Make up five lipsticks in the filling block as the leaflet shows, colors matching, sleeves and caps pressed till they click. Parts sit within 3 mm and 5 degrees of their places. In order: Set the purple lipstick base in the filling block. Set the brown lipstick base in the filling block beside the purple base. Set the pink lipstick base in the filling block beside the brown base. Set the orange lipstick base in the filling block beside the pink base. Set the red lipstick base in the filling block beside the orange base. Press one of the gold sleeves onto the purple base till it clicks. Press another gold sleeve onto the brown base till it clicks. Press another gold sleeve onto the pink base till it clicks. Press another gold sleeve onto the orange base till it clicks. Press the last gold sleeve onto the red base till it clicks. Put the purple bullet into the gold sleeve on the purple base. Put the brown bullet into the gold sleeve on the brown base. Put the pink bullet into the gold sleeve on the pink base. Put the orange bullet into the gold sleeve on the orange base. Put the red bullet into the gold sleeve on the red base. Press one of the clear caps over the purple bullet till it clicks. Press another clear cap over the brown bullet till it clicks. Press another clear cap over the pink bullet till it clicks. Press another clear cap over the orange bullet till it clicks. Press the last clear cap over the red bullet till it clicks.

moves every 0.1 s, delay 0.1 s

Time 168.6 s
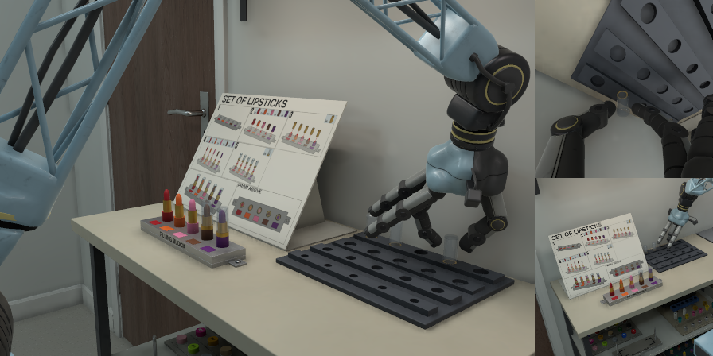C511 R575563451502594535403493524024t500475676i530625657m500522678r470624657e480451377

Rt500505500m500495500
Rt500501500m500499500
Rt500512495i500496503m500481492r500497503
Rt500524489i500493506m500463480r500493506
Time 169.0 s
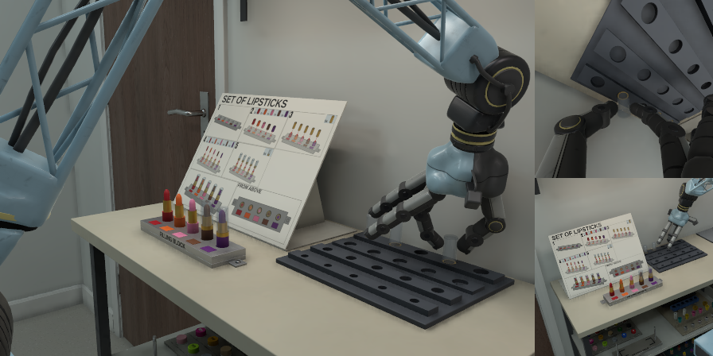C511 R575564451502594535403494524019t500478676i530625657m500520678r470624657e480452377

Rt500533482i500493506m500451468r500493506
Ri500492506m500453470r500492506
R500487500t500532483i500492506m500452470r500492506e494498502
R500465500i500492506r500492506
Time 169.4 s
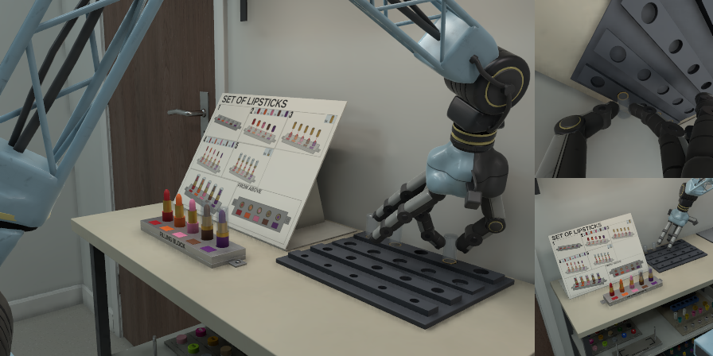C511 R575564451502594535403494524014t500480674i530617663m500518677r470617663e480452377

R489452502500499500500i500492505r500492505
R469456505500497500500i500492505r500492505
R449470509500495500500i500492505r500493504
R437479512500495500500i500492505m500452469r500493504
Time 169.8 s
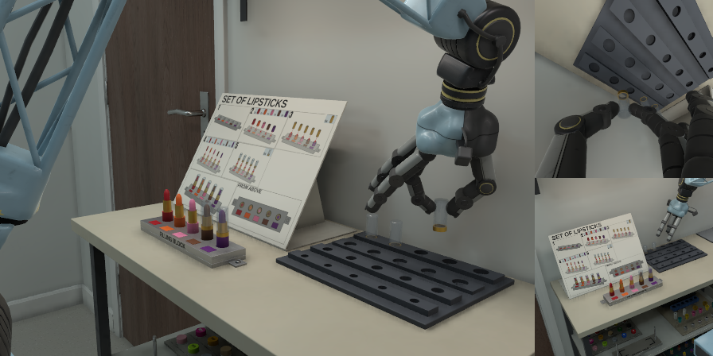C511 R567547452502594535403494522014t500481674i530606671m500518677r470606671e472448375

R432486514500495500500
R430490516499495501500r500495502
R429492517499495501500
R431494519500495501500t500531484r500496501
